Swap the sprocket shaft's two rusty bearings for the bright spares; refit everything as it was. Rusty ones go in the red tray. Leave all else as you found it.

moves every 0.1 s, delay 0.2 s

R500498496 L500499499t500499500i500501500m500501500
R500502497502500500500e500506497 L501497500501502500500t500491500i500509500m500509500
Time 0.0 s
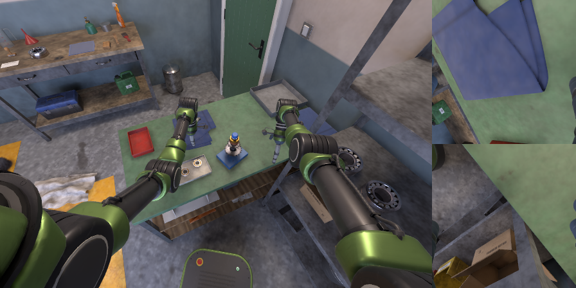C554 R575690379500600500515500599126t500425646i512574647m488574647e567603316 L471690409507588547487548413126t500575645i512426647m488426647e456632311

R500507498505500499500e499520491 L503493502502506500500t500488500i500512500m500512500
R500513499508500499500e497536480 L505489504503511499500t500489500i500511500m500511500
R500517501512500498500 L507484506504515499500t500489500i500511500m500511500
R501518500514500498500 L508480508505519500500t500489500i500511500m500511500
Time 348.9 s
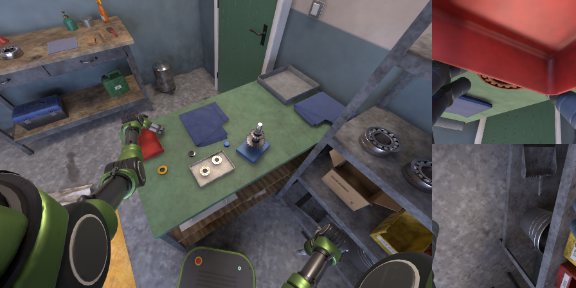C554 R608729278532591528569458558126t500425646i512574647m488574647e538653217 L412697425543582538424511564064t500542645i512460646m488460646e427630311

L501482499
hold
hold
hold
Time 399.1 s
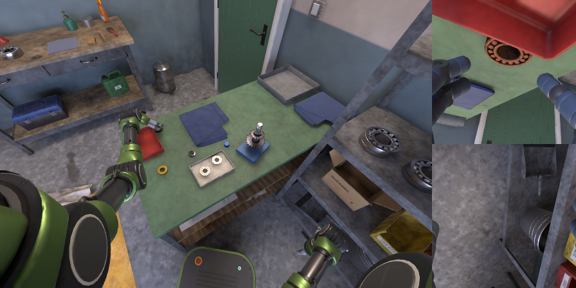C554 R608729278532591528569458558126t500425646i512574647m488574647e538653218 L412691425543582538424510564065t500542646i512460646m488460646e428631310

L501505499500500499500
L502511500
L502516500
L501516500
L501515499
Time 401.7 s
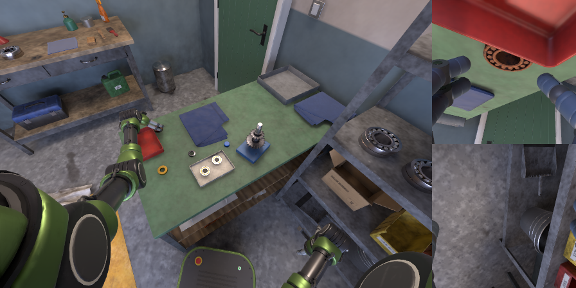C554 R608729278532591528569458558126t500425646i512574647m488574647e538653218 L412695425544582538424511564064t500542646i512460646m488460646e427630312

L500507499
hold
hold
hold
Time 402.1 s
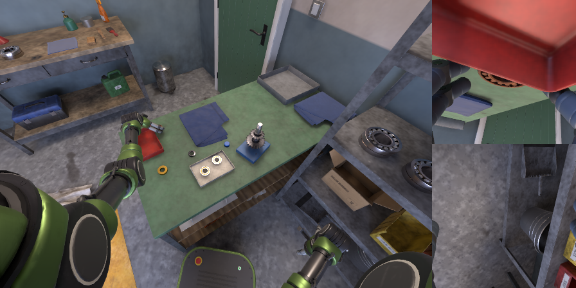C554 R608729278532591528569458558126t500425646i512574647m488574647e538653217 L412699425544582538424511564064t500542646i512460646m488460646e427629312

L501491498
L501482499
L501476499
L501476499
L501483498
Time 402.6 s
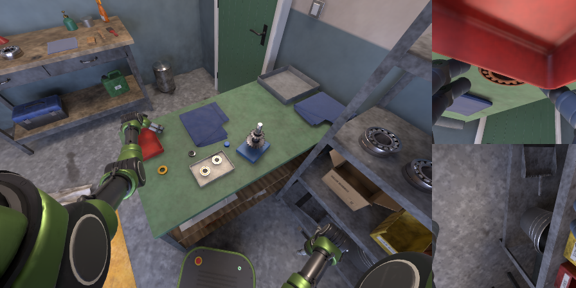C554 R608729278532591528569458558126t500425646i512574647m488574647e538653217 L412695425543582538424511564064t500542646i512460646m488460646e427631311

hold
hold
hold
hold
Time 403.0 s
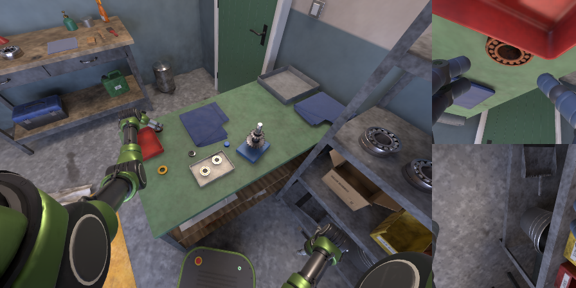C554 R608729278532591528569458558126t500425646i512574647m488574647e538653218 L412691425543582538424511564064t500542646i512460646m488460646e427631310

L500505499
L501511500
L501516499
L501517499
L500515499
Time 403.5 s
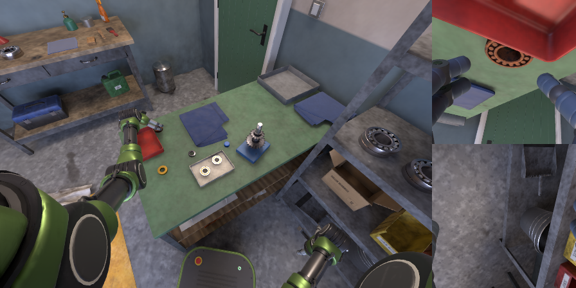C554 R608729278532591528569458558126t500425646i512574647m488574647e538653218 L412693425544582538424511564064t500542646i512460646m488460646e427631311

L500512499
L500507499
hold
hold
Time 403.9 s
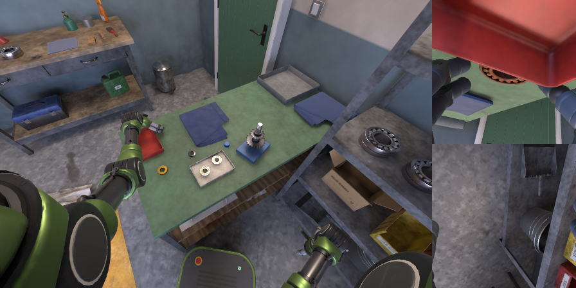C554 R608729278532591528569458558126t500425646i512574647m488574647e538653218 L412699425544582538424511564064t500542646i512460646m488460646e427629312

hold
L501491499
L501483499
L500476499
L500476498
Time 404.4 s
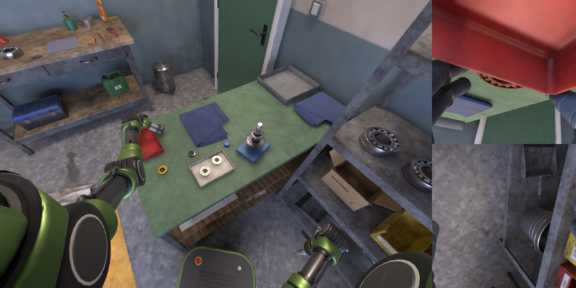C554 R608729278532591528569458558126t500425646i512574647m488574647e538653218 L412698425544582538424511564064t500542646i512460646m488460646e427630312

L500483498
L501490499
hold
hold
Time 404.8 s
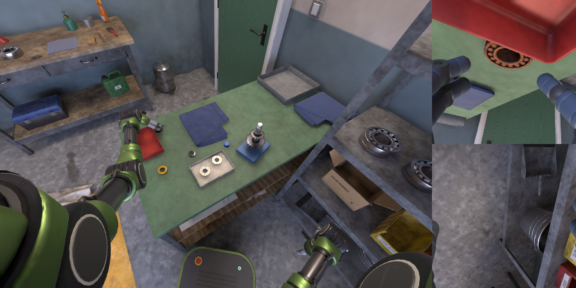C554 R608729278532591528569458558126t500425646i512574647m488574647e538653218 L412691425543582538424511564064t500542646i512460646m488460646e427631311

hold
hold
L500505499
L500511499
L500517499
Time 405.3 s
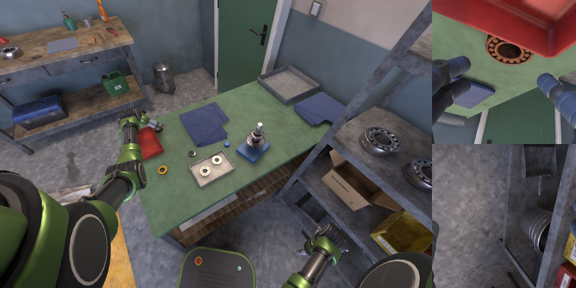C554 R608729278532591528569458558126t500425646i512574647m488574647e538653218 L412691425544582538424511564064t500542646i512460646m488460646e427631311

L500517499
L500516498500500501500
L500512498
L501507498
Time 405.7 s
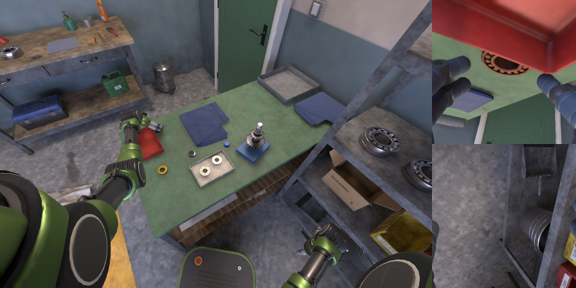C554 R608729278532591528569458558126t500425646i512574647m488574647e538653217 L412697425544582537424511564064t500542646i512460646m488460646e427630312

hold
hold
hold
L500491499
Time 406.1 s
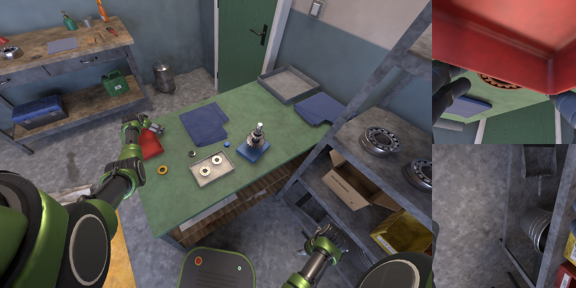C554 R608729278532591528569458558126t500425646i512574647m488574647e538653218 L412699425543582538424511564065t500542646i512460646m488460646e427630312

L500482499
L500476499
L501476499
L501483499
hold
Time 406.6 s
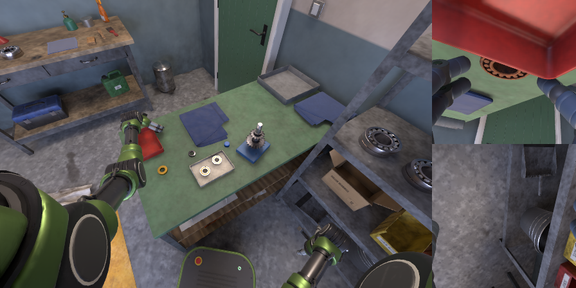C554 R608729278532591528569458558126t500425646i512574647m488574647e538653218 L412693425543582538424511564065t500542646i512460646m488460646e428631311

hold
L500498499
hold
hold
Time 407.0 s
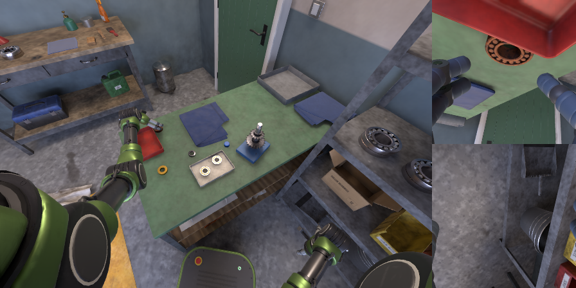C554 R608729278532591528569458558126t500425646i512574647m488574647e538653218 L412691425543582537424511564065t500542646i512460646m488460646e428631311

L500505498
L500511498
L500517498
L500517499
L500515499
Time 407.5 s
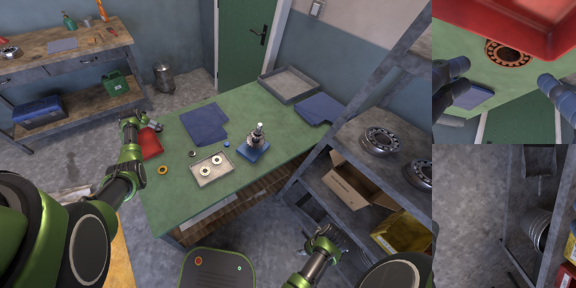C554 R608729278532591528569458558126t500425646i512574647m488574647e538653218 L412694425543582537424511564065t500542646i512460646m488460646e427631311

L500512499
hold
hold
L501500498
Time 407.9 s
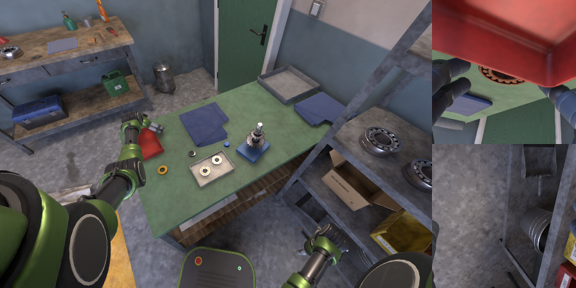C554 R608729278532591528569458558126t500425646i512574647m488574647e538653218 L412698425543582537424511564065t500542646i512460646m488460646e427630312

hold
hold
hold
hold
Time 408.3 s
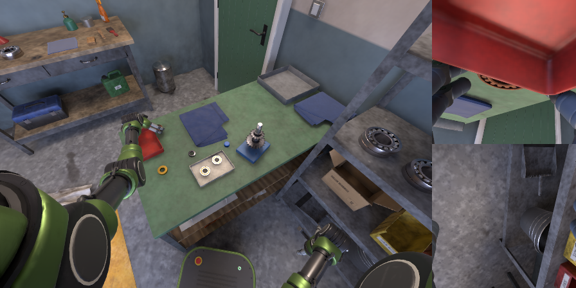C554 R608729278532591528569458558126t500425646i512574647m488574647e538653218 L412699424543582538424510564065t500542646i512460646m488460646e427630312

L500491499t500499500
L500482499
L500476499
L500476499
L501483499
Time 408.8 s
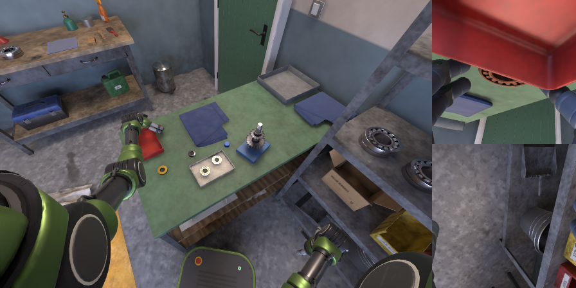C554 R608729278532591528569458558126t500425646i512574647m488574647e538653217 L412696424543582538424510564064t500541646i512460646m488460646e427631311

hold
L501496499
hold
L500498499
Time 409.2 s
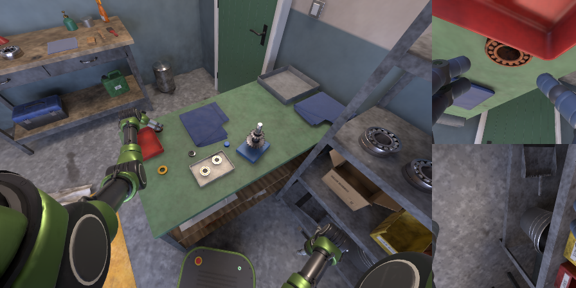C554 R608729278532591528569458558126t500425646i512574647m488574647e538653218 L412691424543582537424511564064t500541646i512460646m488460646e428631310

hold
L500502499
L501508499501500499500
L501514499
L501517499
L500516499
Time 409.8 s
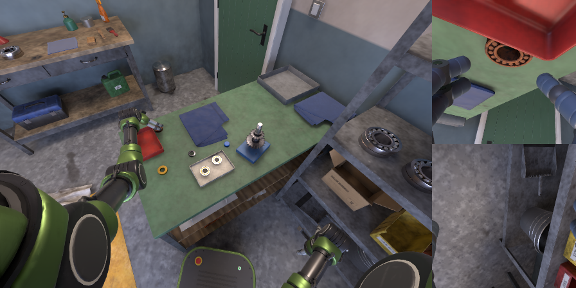C554 R608729278532591528569458558126t500425646i512574647m488574647e538653218 L412693424544582538424511564064t500541646i512460646m488460646e427631311

L500513499
L500509499
L500505499
hold
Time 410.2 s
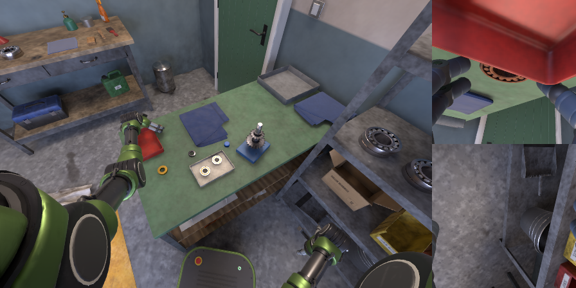C554 R608729278532591528569458558126t500425646i512574647m488574647e538653218 L412698424544581538424511564064t500541646i512460646m488460646e427630312

hold
Lt500501500
hold
L501498499
L501490499
L501482499
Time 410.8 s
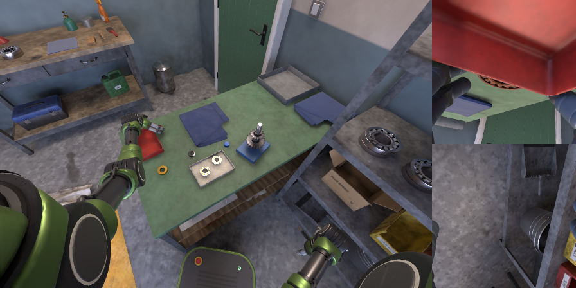C554 R608729278532591528569458558126t500425646i512574647m488574647e538653218 L412699425544582538424511564064t500541646i512460646m488460646e427630312

L500477499
L500477498
L500483498
hold
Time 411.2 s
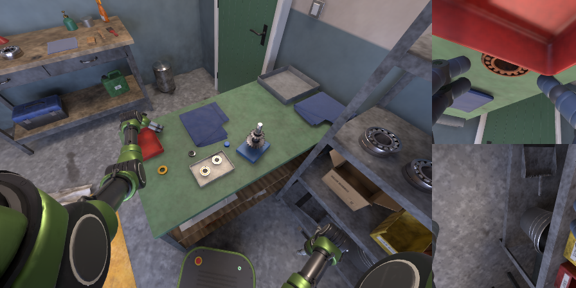C554 R608729278532591528569458558126t500425646i512574647m488574647e538653218 L412692424544582538424511564065t500542646i512460646m488460646e427631311

L501496499
L501498499
hold
hold
L501505499
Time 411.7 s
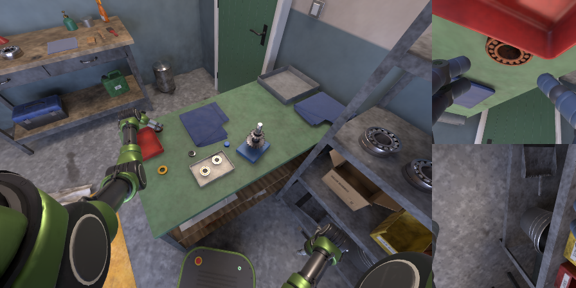C554 R608729278532591528569458558126t500425646i512574647m488574647e538653218 L412691424544582538424511564065t500542646i512460646m488460646e427632310

L501511499
L501517499
L500517499500500501500
L500515499
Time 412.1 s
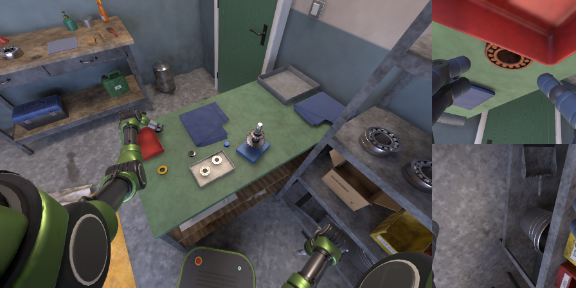C554 R608729278532591528569458558126t500425646i512574647m488574647e538653218 L412695424544581538424511564065t500542646i512460646m488460646e427631311

L500512499
hold
hold
hold
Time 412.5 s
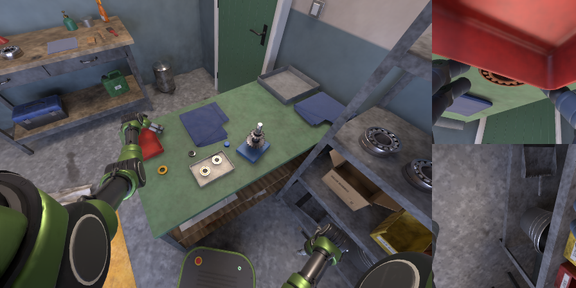C554 R608729278532591528569458558126t500425646i512574647m488574647e538653218 L412699424543582538424510564065t500542646i512460646m488460646e427630312

hold
L501491499
L501482499
L501476499
L500476499
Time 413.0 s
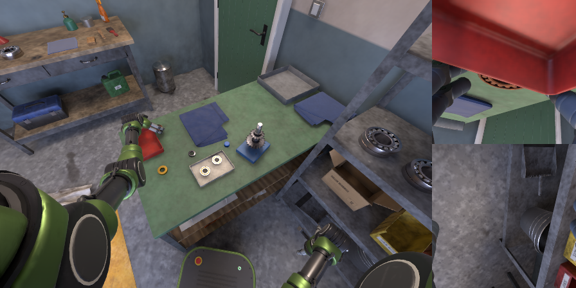C554 R608729278532591528569458558126t500425646i512574647m488574647e538653217 L412698425543582538424510564065t500542646i512460646m488460646e427630311

L500483499
hold
hold
hold
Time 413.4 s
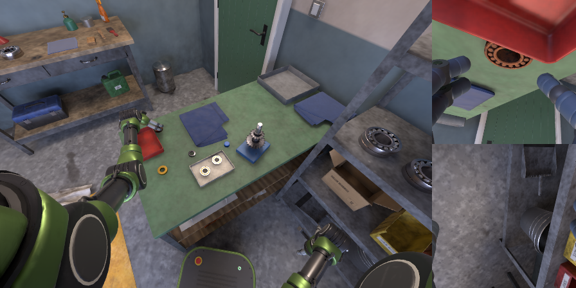C554 R608729278532591528569458558126t500425646i512574647m488574647e538653218 L412691425543582538424510564065t500542646i512460646m488460646e428632310

L501505499
L501511499
L502516499
L501516499
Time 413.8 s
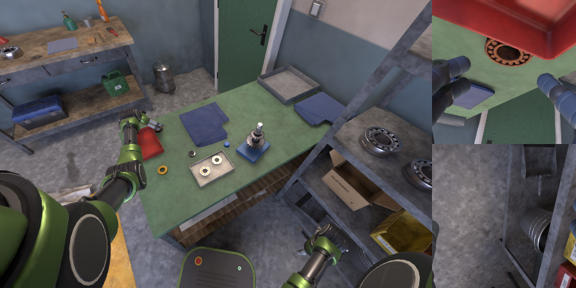C554 R608729278532591528569458558126t500425646i512574647m488574647e538653218 L412693424543582538424510564065t500542646i512460646m488460646e428631310

L501515499
L500512499
hold
L500503499
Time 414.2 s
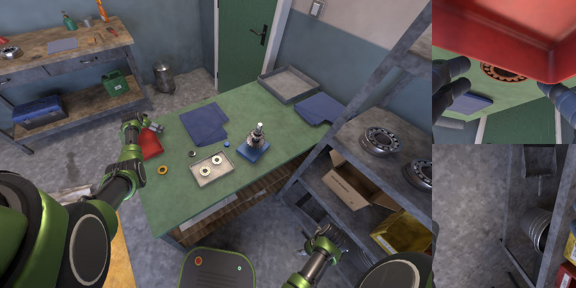C554 R608729278532591528569458558126t500425646i512574647m488574647e538653218 L413698425543582538424510564065t500542646i512460646m488460646e427630312

hold
hold
hold
L501491499
L501482499
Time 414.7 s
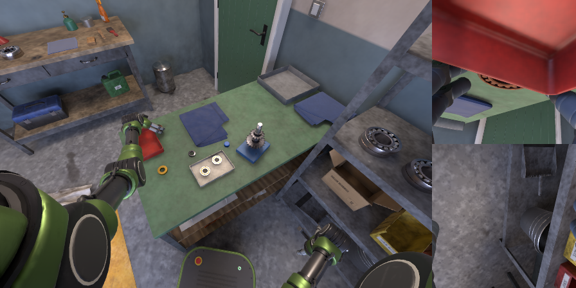C554 R608729278532591528569458558126t500425646i512574647m488574647e538653218 L412699425543582538424510564065t500542646i512460646m488460646e427630312

L501476499
L501476498
L501483499
L500490499
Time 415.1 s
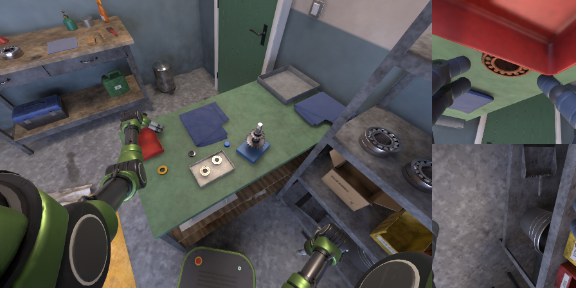C554 R608729278532591528569458558126t500425646i512574647m488574647e538653218 L413692425543582538424510564065t500542646i512460646m488460646e428631310

hold
L500498499
hold
hold
L500505498
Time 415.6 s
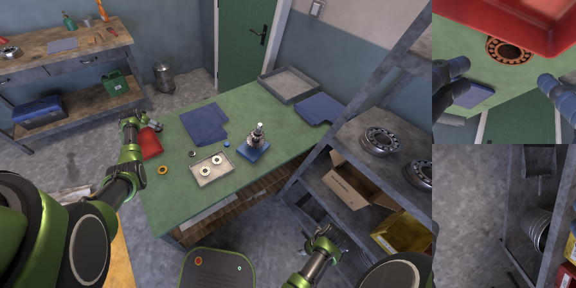C554 R608729278532591528569458558126t500425646i512574647m488574647e538653218 L412691425543582538424510564065t500542646i512460646m488460646e428632310

L500512498500500499500
L500517498
L500517499
L500514499
L500511499
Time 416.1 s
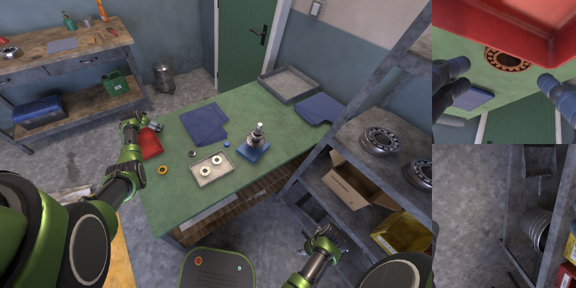C554 R608729278532591528569458558126t500425646i512574647m488574647e538653218 L412695424544582538424511564065t500542646i512460646m488460646e427631311

L500507499
hold
hold
hold
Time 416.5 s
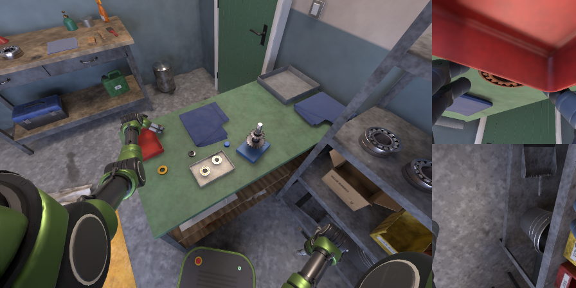C554 R608729278532591528569458558126t500425646i512574647m488574647e538653218 L412699425544582538424511564064t500542646i512460646m488460646e427630312

hold
L500491499
L500483499
L500476499
L501476498
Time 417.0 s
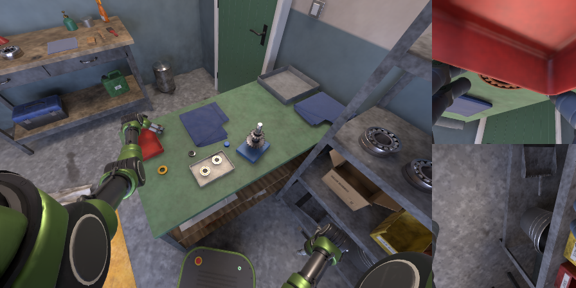C554 R608729278532591528569458558126t500425646i512574647m488574647e538653217 L412697425544582538424511564065t500542646i512460646m488460646e427630312

L501482498
hold
hold
hold
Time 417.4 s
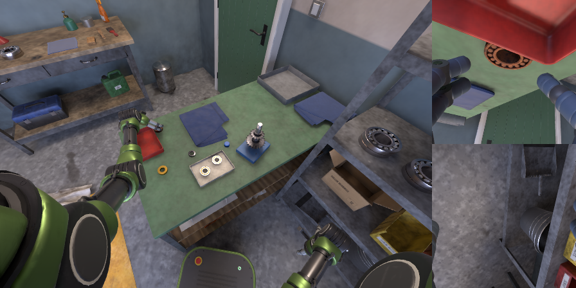C554 R608729278532591528569458558126t500425646i512574647m488574647e538653218 L412691424544582538424511564065t500542646i512460646m488460646e427632310

hold
L501505499
L501512499
L501517499
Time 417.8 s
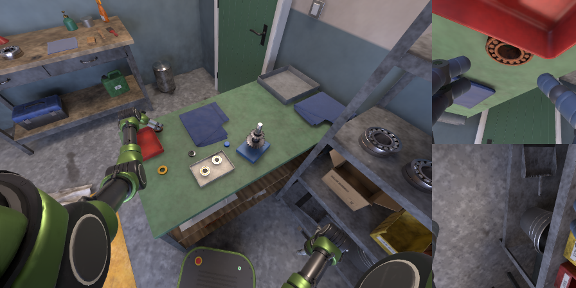C554 R608729278532591528569458558126t500425646i512574647m488574647e538653218 L412692424544582538424511564065t500542646i512460646m488460646e427631310

L501517500500500501500
L501515499
L501512499
hold
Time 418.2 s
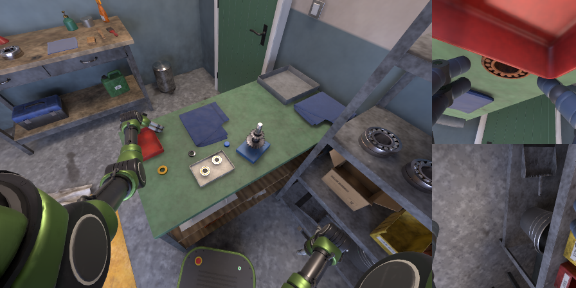C554 R608729278532591528569458558126t500425646i512574647m488574647e538653217 L412697425543582538424511564065t500542646i512460646m488460646e427630312

hold
L500500499
hold
hold
hold
